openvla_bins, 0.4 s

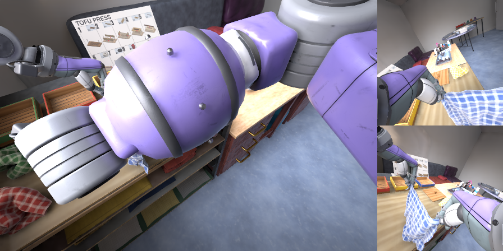R -120 25 377, -20 45 87, 35 -80 50, 0, tips 11 52 122, 22 48 125, 3 53 129, -13 47 122. L -234 -90 474, 22 62 75, -58 70 -41, 0, tips 13 -47 123, 23 -50 126, 4 -44 124, -12 -47 122. Base. Head 0 50. Camera 541, 0 -64 -77

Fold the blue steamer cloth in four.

150 125 150 118 123 130 0 128 128 128 128 128 128 128 128 128 128 128 128 150 124 150 118 124 134 0 128 128 128 128 128 128 128 128 128 128 128 128 128 128 128 128 128
